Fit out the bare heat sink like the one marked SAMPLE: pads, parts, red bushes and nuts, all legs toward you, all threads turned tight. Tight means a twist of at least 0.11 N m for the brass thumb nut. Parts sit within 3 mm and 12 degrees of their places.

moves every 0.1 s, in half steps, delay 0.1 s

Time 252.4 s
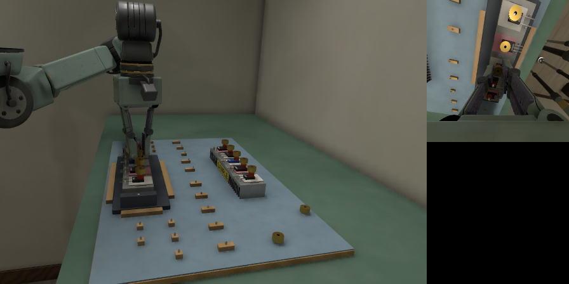C517 R464551396500600500408500460016e432507479

R500500500498612501500e502502499
R500500500500614500500e500498500
R500500500500612500500e503502497
R500500500500610500500e500500500
R500500500500612500500e500500500
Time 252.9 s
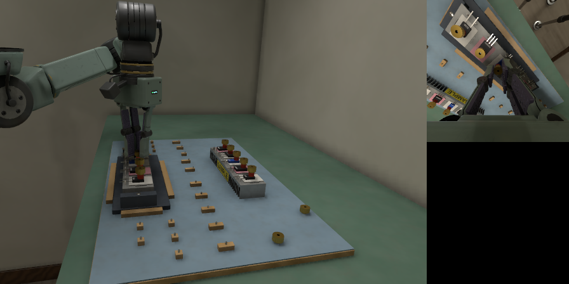C517 R464551396500600500418500557016e432507479

R500500500500610500500e503504500
R500500500500610500500e498498501
R500500500500612500500e496492501
R501500502500610500500e498500501
R501500502500610500500e503508500
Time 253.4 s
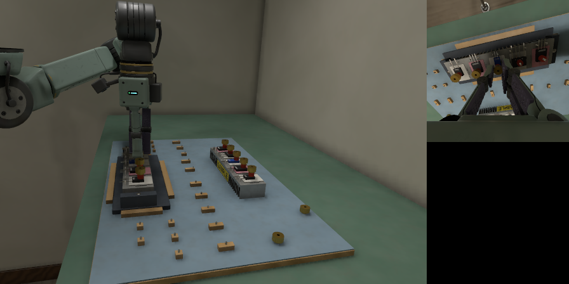C517 R463551396500600500506500600016e432507479

R501500502498610501500e504512502
R501500502498612501500
R501500502500588500500e517532499
R501500502500544500500
hold
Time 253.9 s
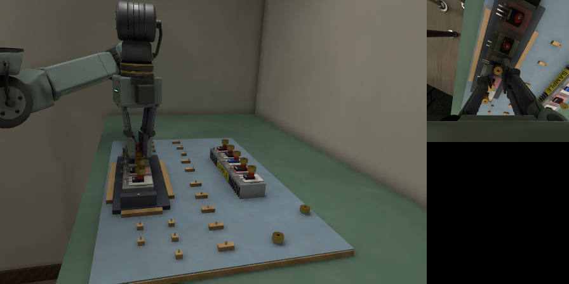C517 R463551396500600500585500553016e434512479

hold
R501500502500500500510
R501500502500500500507
hold
hold
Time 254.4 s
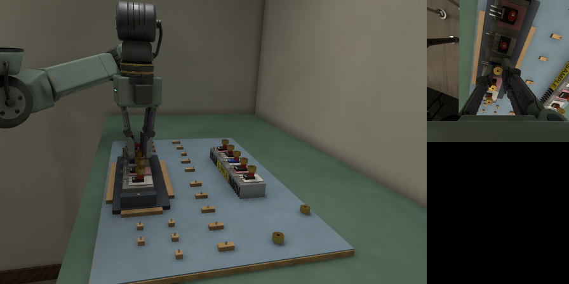C517 R463551396500600500588500548020e435513479

R500500500500492500500
R500500500500454500500
R500500500502412499500
R499500498502392499500
R499500498500390500500e466438496
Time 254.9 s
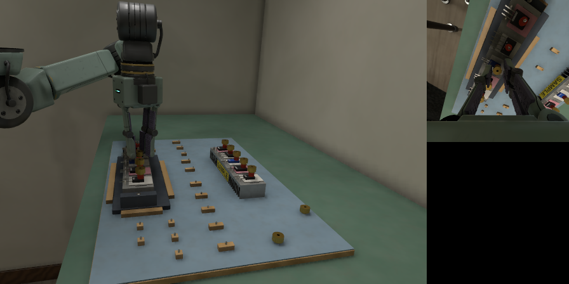C517 R464551396500600501567500574023e432508479

R500500500499386498500e468446495
R500500500500388500500e483474498
R500500500500388500500e497496500
R502500499500388500500e496494501
R500500500500390500500e498498501
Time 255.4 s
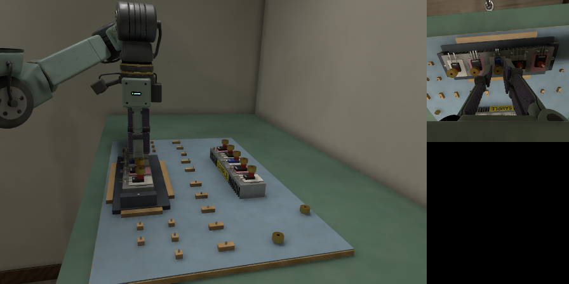C517 R463551396500600501472499596023e427498478

R500500500500388500500e503506503
R500500500500388500500e498500501
R500500500500390500500e498502501
R500500500502388499500e503506500
R500500500502390499500e500496497
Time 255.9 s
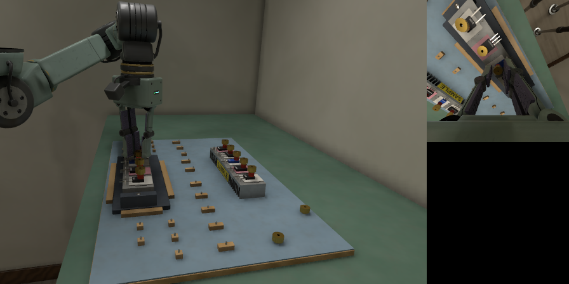C517 R463551396500600500403500526023e426498478

R500500500500388500500e500500500
R500500500500388500500e503506503
R500500500500388500500e500498497
R500500500500388500500e499498498
R500500500500388500500e496494498
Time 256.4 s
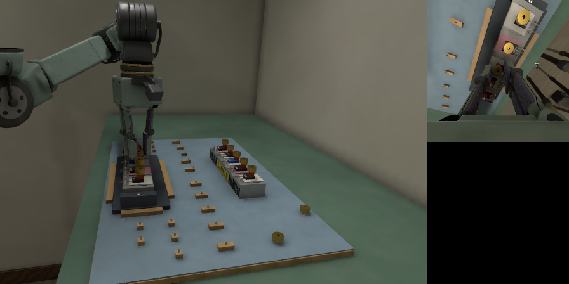C517 R463551396500600500427500432023e427498478

R500500500500390500500e499496498
R500500500500388500500e503506500
R500500500500388500500e500500500
R500500500500388500500e499498498
R500498500503388500500e507506499
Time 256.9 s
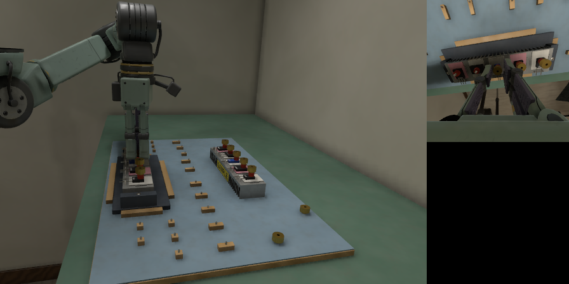C517 R464551396500600500521500402023e426498478

R500500500501388502500e502500499
R500500500500390500500e497496500
R498500501500388500500e485476497
R500500500500404500487e496490495
R500500500500480500500e515530506
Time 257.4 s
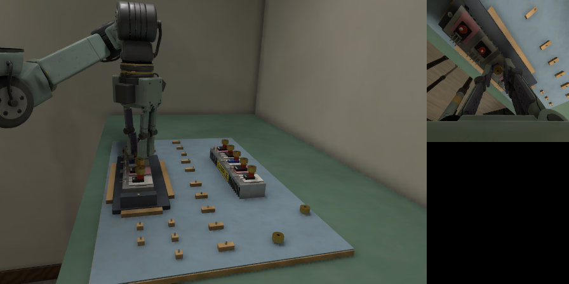C517 R463551396500600500594500467023e425496478

R500500500500562500500
R500500500500604500500
R503500500500612500500
R502500499499610498500e514528501
R502500499499612498494e498500501
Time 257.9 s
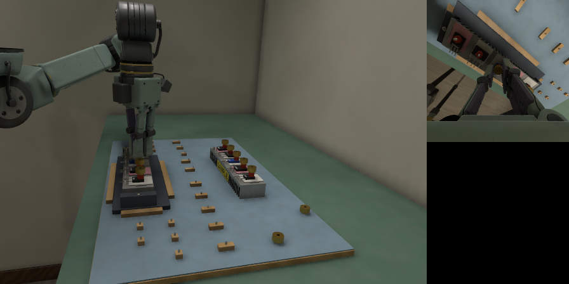C517 R463551396500600500572501431016e431506479

R502500499500610500500e498496501
R502500499500610500500e500500500
R502500499498610501500e498498501
R502500499498610501500e501504502
R502500499500610500500e498496501
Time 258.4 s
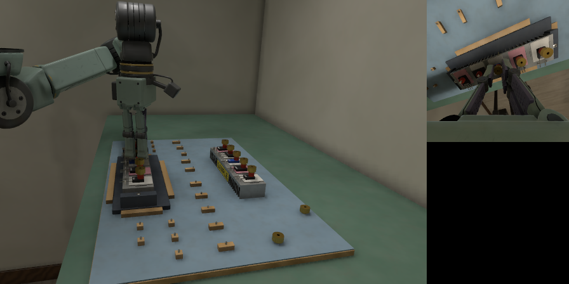C517 R463551396500600500478500402016e431507479

R502500499499612498500e500502500
R499500498497612500500e498502501
R499500498498612501500e500500500
R499500498500612500500e503504500
R500500500500610500500e500500500
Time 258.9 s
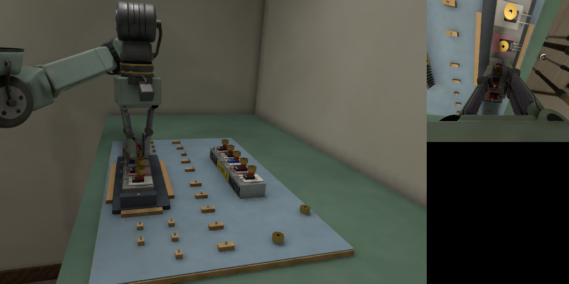C517 R464551396500600500406500467016e432507479

R500500500498610501500e502502499
R500500500498612501500e500502500
R500500500500612500500e500500500
R500500500500610500500e499496498
R500500500500610500500e497494500
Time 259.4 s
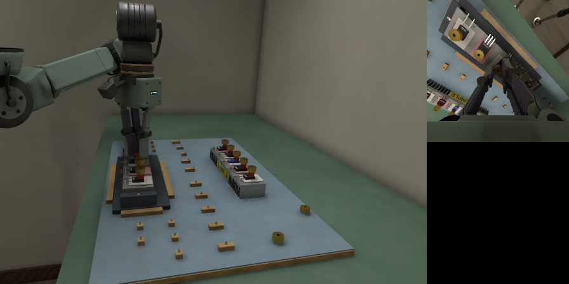C517 R464551396500600500422500563016e432508479

R500500500500610500500e497494500
R498500501500610500500e501504502
R500500500500610500500e500498500
R501500502500614500500e501504502
R501500502500610500500e500502500
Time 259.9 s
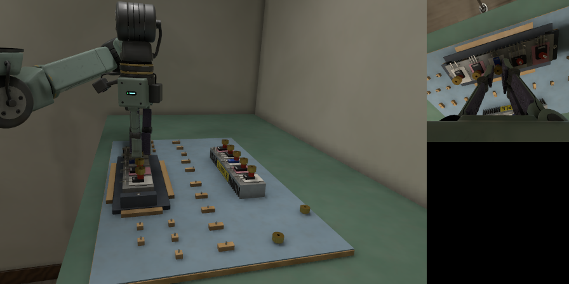C517 R463551396500600500513500599016e432507479

R501500502500610500500
R501500502500604500500e520538499
R501500502500566500500
R501500502500524500500
hold
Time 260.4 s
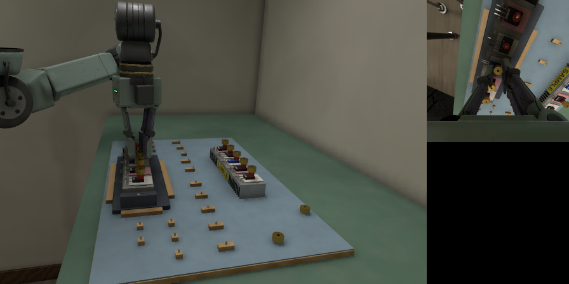C517 R463551396500600500585500553016e435512479

hold
R501500502500500500510
R501500502500498500507
hold
hold
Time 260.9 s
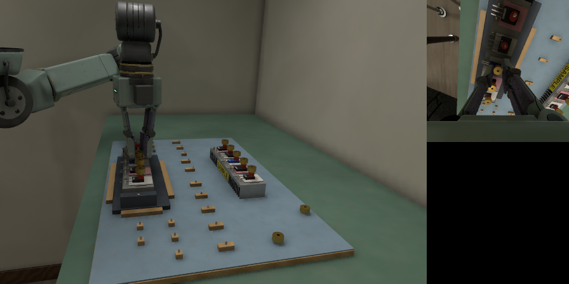C517 R463551396500600500586500551020e435513479

R500500500500492500500
R500500500500456500500
R500500500500414500500
R500500500500394500500
R500500500500392500500e466438496
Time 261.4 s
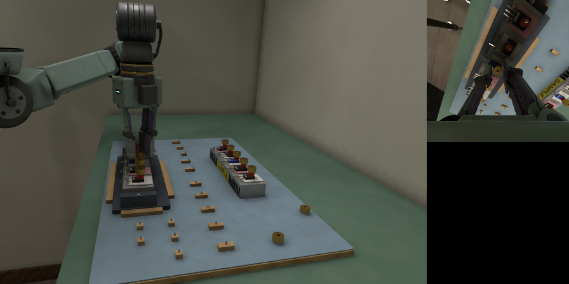C517 R464551396500600500565500576023e432508479

R500500500500392500500
R499498498500390500500e482468497
R500500500500390500500e498500501
R502500499500388500500e500500500
R500500500500390500500e500502500
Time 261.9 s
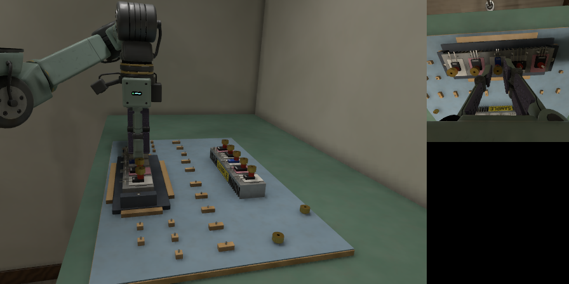C517 R463551396500600500470500595023e427498478

R500500500502390499500e497496500
R500500500500388500500e498498501
R500500500500388500500e504508502
R500500500500390500500e500502500
R500500500500388500500e499498498
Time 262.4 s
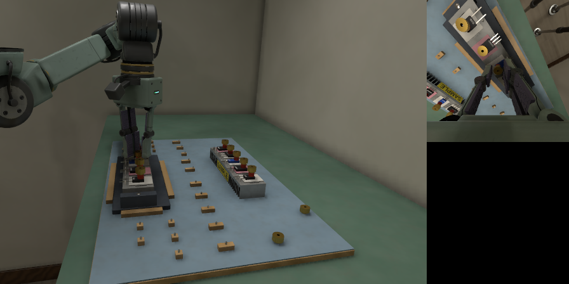C517 R464551396500600500403500526023e427498478

R500500500502390499500e503504500
R500500500502390499500e500500500
R500500500500390500500e499498498
R500498500500388500500e498498501
R500500500500388500500e500500500
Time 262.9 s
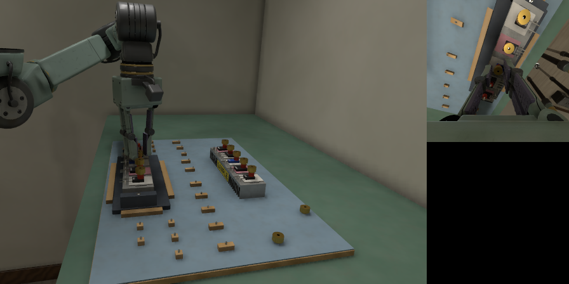C517 R464551396500600500427500431023e426498478

R500502500500390500500e501504502
R500500500500390500500e501502502
R500500500500390500500e500500500
R500500500500388500500e502502499
R500500500500388500500e502502499
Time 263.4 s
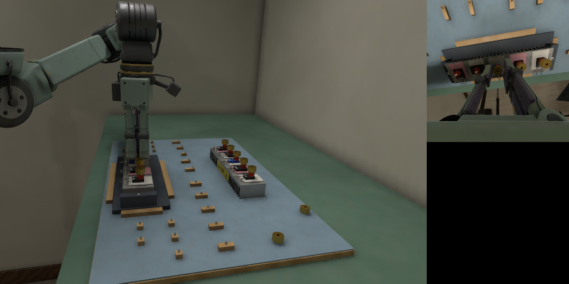C517 R464551396500600500520500402023e427498478

R500500500500390500500e497492497
R500500500501390502500e499496498
R500500500501388502500e492484496
R500500500500404500477
R500500500502478499500e497492500
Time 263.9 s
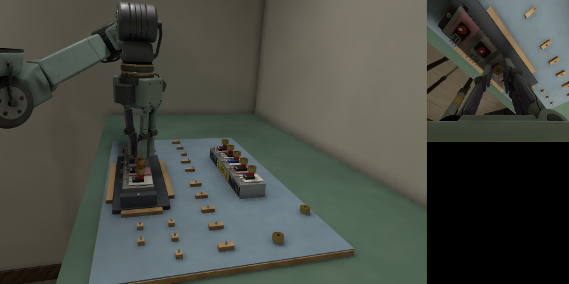C517 R464552396499600500594500466023e426497478

R498500501500560500500
R500500500498602501500
R503500500500612500500e533562506
R502500499499612498500
R502500499499608498500e513526503
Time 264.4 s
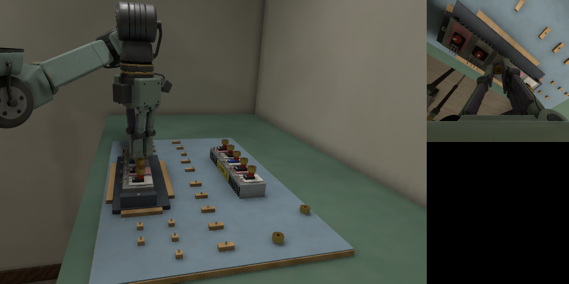C517 R463551396500600500571501430016e430504479

R502500499500610500500e501500502
R502500499500610500500e501502502
R502500499498612501500e498498501
R502500499498610501500e501504502
R502500499499610498500e500502500
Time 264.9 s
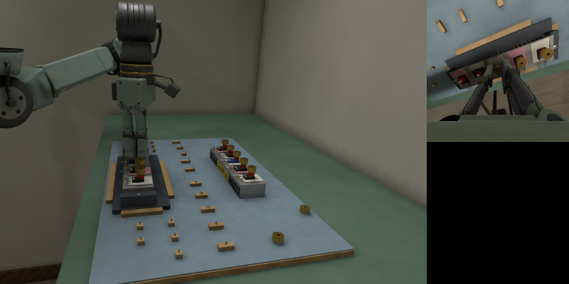C517 R463551396500600501480500402015e432507479

R502500499499610498500e497500503
R500500500498610501500e501506502
R500500500498608501500e499498498
R499500498498612501500e500500500
R499500498500610500500e500498500
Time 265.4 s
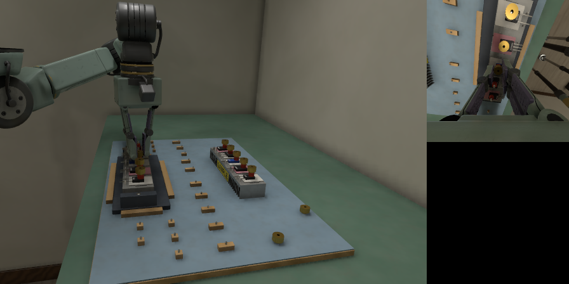C517 R464551396500600500406500465015e432507479

R500500500500612500500e500500500
R500500500498608501500e503506500
R500500500498608501500e498500501
R500500500500610500500e502500499
R500500500500612500500e500500500
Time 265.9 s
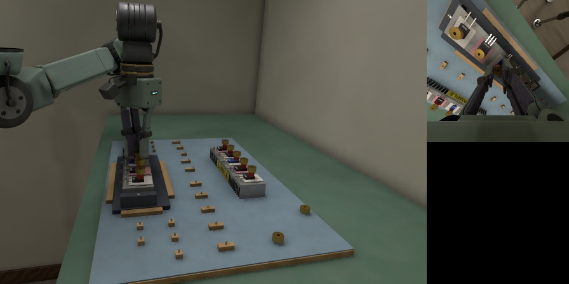C517 R464551396500600500420500560015e432507479

R500500500500612500500e500498500
R500500500500612500500e503504500
R500500500500606500500e499494498
R501500502500580500500e497496500
R501500502500552500500
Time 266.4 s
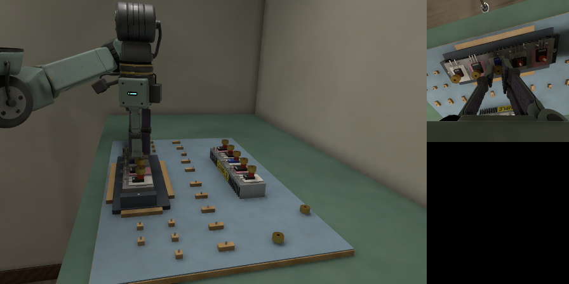C517 R463551396500600500506500600016e432507479

R501500502500528500500
R501500502500516500500
hold
hold
R500500500
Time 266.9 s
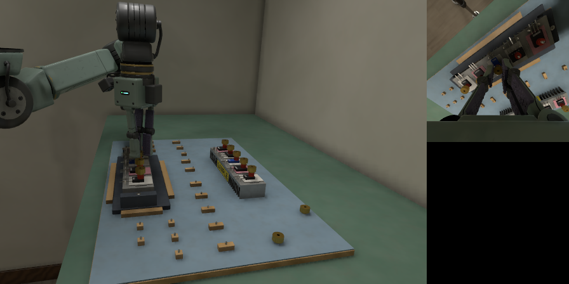C517 R463552396500600500533500594015e433509479

hold
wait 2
R500500500500500500510
R500500500500500500508
hold
hold
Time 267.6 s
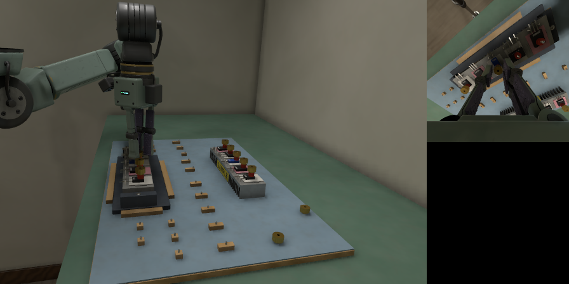C517 R463552396500600500533500594024e433509479

hold
R500486500
R503472500500498500500
R512466493502488499500
R526472481500472500507
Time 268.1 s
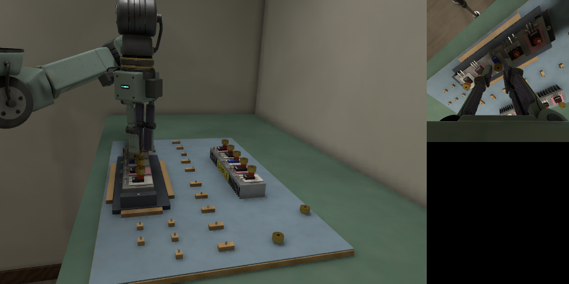C517 R464548396500600500532500595024e433508479

R545484466500454500500
R560494456500438500500
R568498450500428500500
R571500448502424499500e551476443
R572502446500424497500e556490442
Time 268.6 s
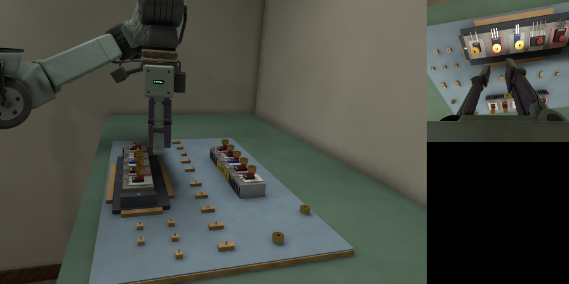C517 R478545385499600500481499598031e440497468

R572502446499424498500e553498442
R571504448499424498500e553508442
R571510445500424497500e550506438
R571518445500424497500
R571524448500424497500e545514438
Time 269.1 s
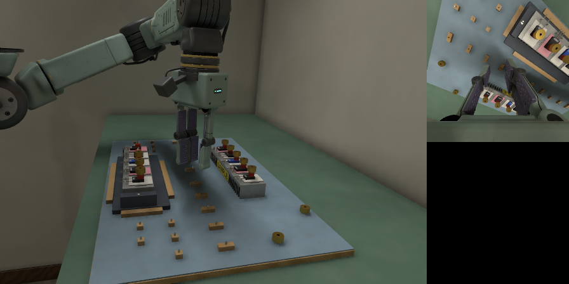C517 R496546371499600500422499563031e454496452

R571530448499424498500e548530438
R572536446499424498500
R572534446502424499500
R572532446502424499500
R571532448500426497500
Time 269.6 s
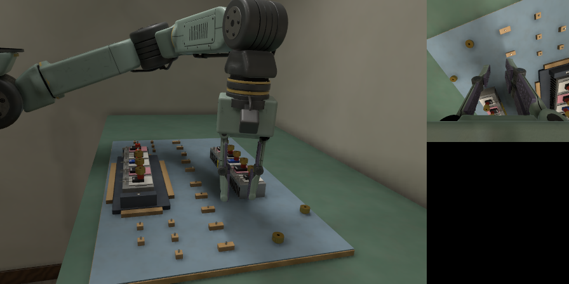C517 R515554356499600501400499499031e465500433

R566532451500430497500
R551524461499446498500
R534516472499462498500
R518508488500480497500
R506504495
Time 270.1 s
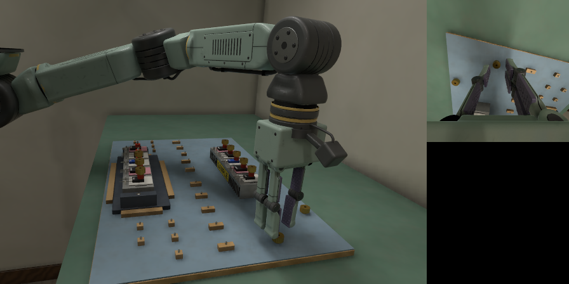C517 R528559346499600500413499452031e470504416

R502504499
hold
hold
R498500501
hold
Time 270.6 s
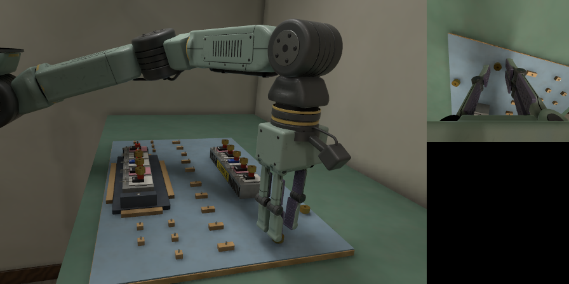C517 R528560346500600501413500451031e471504415

hold
R498508501
R500514503500498500500
R500516503
R501514502
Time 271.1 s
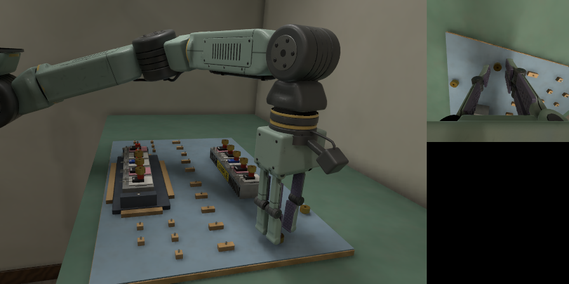C517 R528562346500600501413500450031e471505416

R500514500
R500512500
R500508500
R501504502500500500481
hold
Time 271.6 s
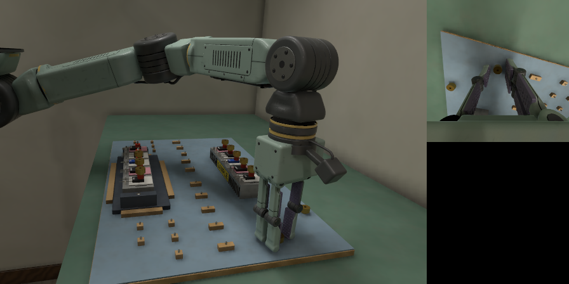C517 R528565346500600501413500450031e471506416

R500500500
hold
hold
hold
R500498500
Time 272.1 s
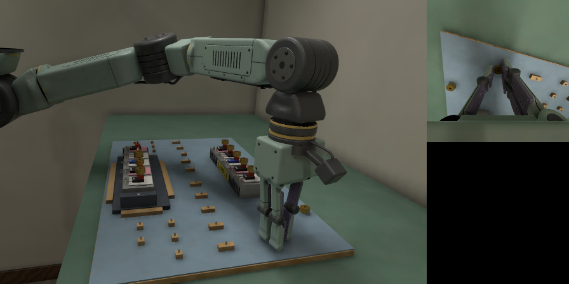C517 R528565346500600501413500450016e471506416

R500492500500500500495
R497484503500498500500
R488472510500490500500
R475464523500476500500
R455460539498460501500
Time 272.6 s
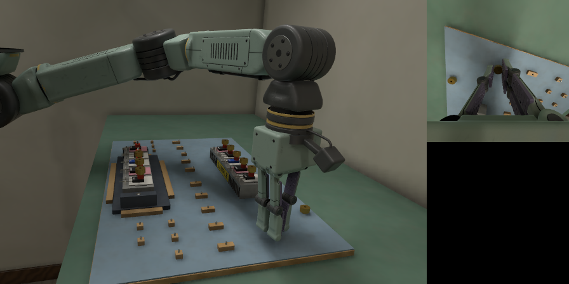C517 R527561348500600501416500446016e470504417

R439458555500444500500e472476580
R430458562501434502500e467484586
R428460564500432503500e464490583
R425458563500432503500e456482579
R425458566501432502500e454486576
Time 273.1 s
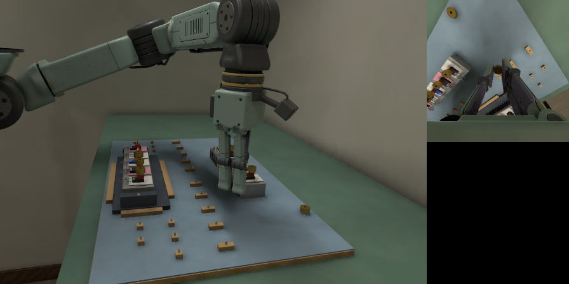C517 R510550363501600500456500410016e463498437

R423456567501430502500e451488576
R425460566500430503500e444486574
R426468565501432504500e448496566
R425478566501432504500e442498565
R425490566500430503500e429488565
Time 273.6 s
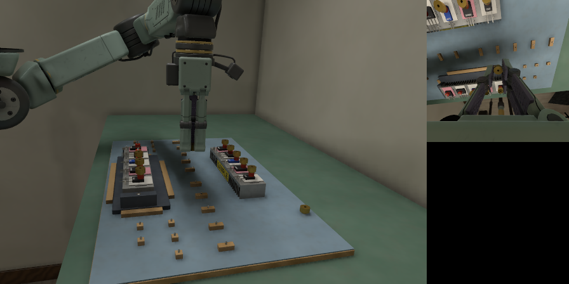C517 R490540381501600500518500402016e449494457

R425502563501430502500e429500565
R425512563501432502500e434518564
R425520566500430503500e421514561
R426522565500432503500e409500556
R431524561501438502500e407496547
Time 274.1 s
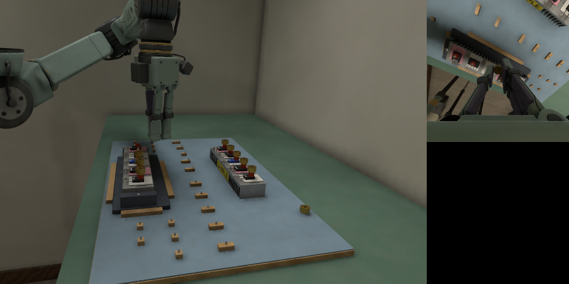C517 R471542398500600500573500431016e430495475

R448524544501452502500
R464524532500466503500
R484516515498484501500
R494510505500494500500
R500506500
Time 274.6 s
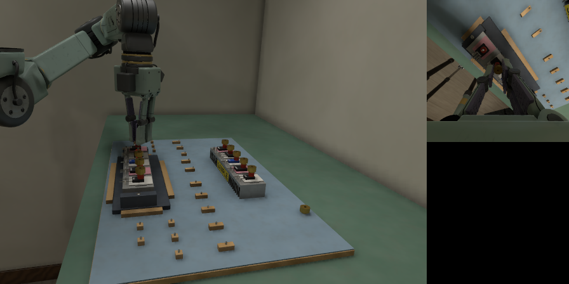C517 R461548407500600500591500458016e413495484

R500504500
hold
hold
hold
R500504500
R499508498
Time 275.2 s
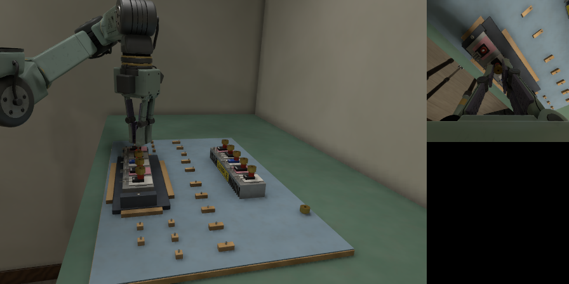C517 R461548407500600500591500458016e413495484

R496510498
R497510500
R500508500
R500506500
R500504500
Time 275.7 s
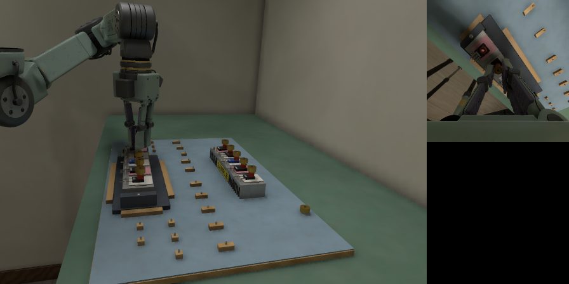C517 R460551407500600500591500458016e413496484

hold
hold
R500502500500544500492
R500502500500586500500e529554510
R500502500500606500500
R500502500500602500500e523544507
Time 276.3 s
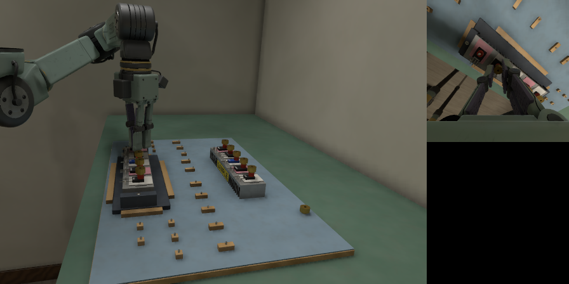C517 R460551407500600500574500433016e415501485

R500502500498578501504e507514502
R500502500498554501500
R500502500500540500500
R500502500500536500500e507514502
R500502500500534500500e497496500
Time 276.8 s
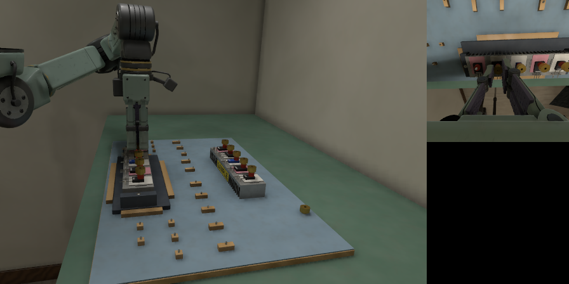C517 R460551407500600500518500402016e419507486

R499502498500540500500e493486498
R499502498500564500500e500500500
R499502498498590501500e503506500
R499502498498604501500e500500500
R499502498500608500500e500498500
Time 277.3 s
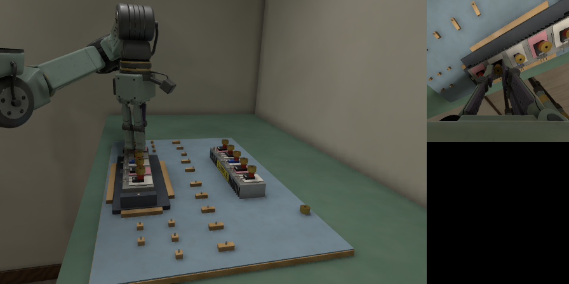C517 R460551407500600500468500405016e419507486

R499502498500608500500e500498500
R499502498498608501500e499498498
R499502498498608501500e503508500
R499502498498610501500e500502500
R499502498500610500500e501504502
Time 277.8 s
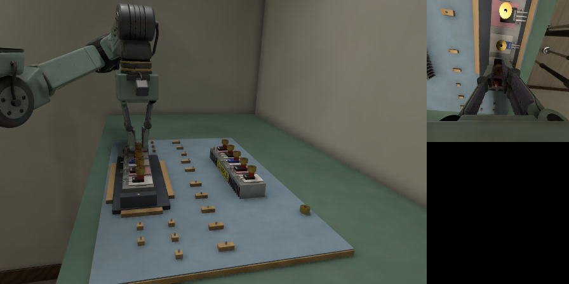C517 R461551407500600500404500474016e419507486

R497502500500606500500e502502499
R497502500501606502500e502498499
R497502500500606503500e498498501
R497502500500610503500e499494498
R497502500500608500500e497496500
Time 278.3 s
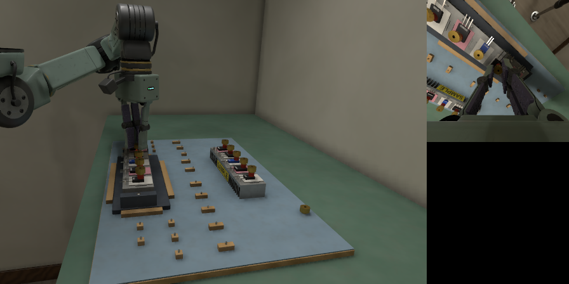C517 R461551407500600500425500566016e419507486

R497502500500608500500e503506500
R497502500501610502500e501502502
R498502501501608502500e503504500
R498502501501606502500e500502503
R498502501501608502500e511518501
